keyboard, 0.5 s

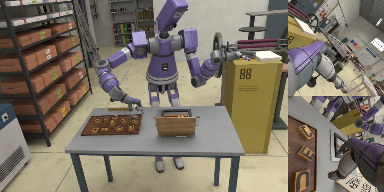R -98 719 1286, 34 89 -32, 69 0 73, 38, tips 15 10 124, 15 83 126, 6 44 74, -10 41 66. L 667 433 1424, 77 14 -62, -63 6 -77, 96, tips 15 12 123, 21 -106 124, 4 -106 125, -13 -107 122. Base. Camera 820, -4 42 91, 100 9 0

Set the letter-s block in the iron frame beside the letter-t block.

R> a103 f22 s15 e14 x1
